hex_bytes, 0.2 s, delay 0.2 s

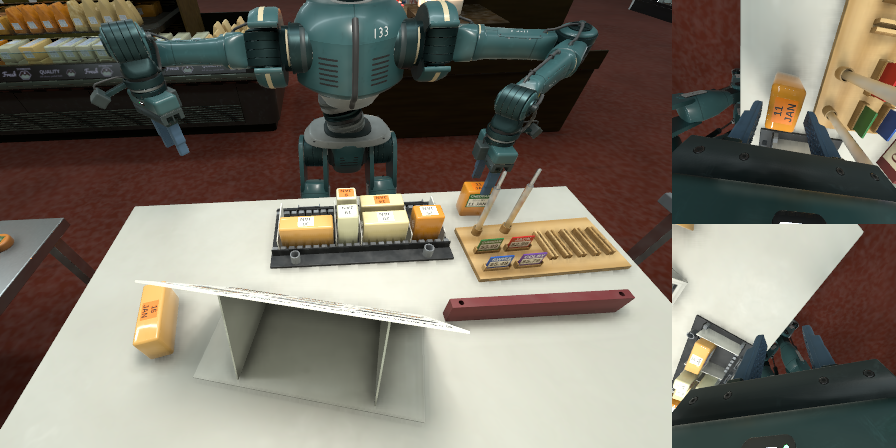R -373 364 598, 1 100 0, -79 1 62, 49. L 364 491 605, 0 100 0, 0 0 -100, 57. Base. Camera 595, -1 73 69, 100 2 0

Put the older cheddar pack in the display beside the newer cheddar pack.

8008008008008008008E37FF8018648008008007B8800800800
